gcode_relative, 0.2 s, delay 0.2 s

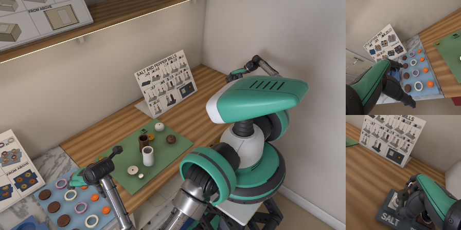R 434 -614 101, -6 34 -94, 99 17 0, 18, tips 18 24 107, 17 68 108, 6 45 63, -10 43 56, -22 42 51. L 342 480 239, 0 0 -100, -96 -26 0, 96, tips 15 12 123, 21 -106 124, 4 -106 125, -13 -107 122, -28 -104 102. Base. Camera -231 654 1037, 52 -55 -65, -73 -69 0

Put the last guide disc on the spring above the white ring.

T1 G91 G1 X0.2 Y-0.2 Z-6.1 A0.0 B0.0 C0.0 S3.2
